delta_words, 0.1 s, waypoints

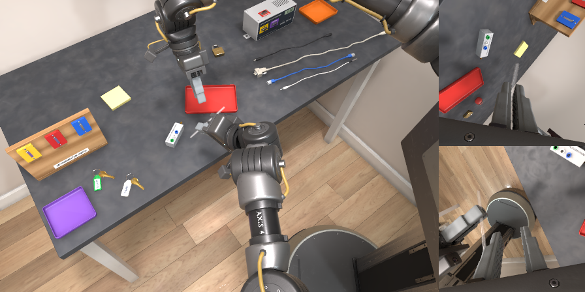R -50 640 539, 22 90 -37, -31 43 85, 25. L -42 677 460, -64 54 55, -60 -80 8, 4. Camera 888, 0 86 52, 100 0 0

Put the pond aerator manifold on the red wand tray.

R left 29 down 13 away 29 tipnear 1 ccw 5 tipleft 6 open 28 L right 7 up 14 near 11 tipaway 1 tipright 2 close 4
